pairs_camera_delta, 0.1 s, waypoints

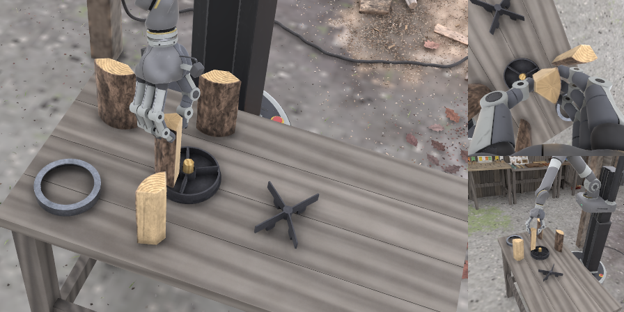R -133 -67 1570, 4 89 44, -70 35 -63, 41, tips 0 -33 176, 30 28 178, 0 31 178, -30 24 178. Camera 1369, 8 -65 -75

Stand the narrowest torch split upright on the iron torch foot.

position x=+5 y=+0 z=+7 rotation rx=+0.0 ry=+0.6 rz=+0.6 grip=-14 thumb thumb_x=+0 thumb_y=+30 thumb_z=-11 index index_x=+0 index_y=-17 index_z=-5 middle middle_x=+0 middle_y=-15 middle_z=-4 ring ring_x=+0 ring_y=-16 ring_z=-6
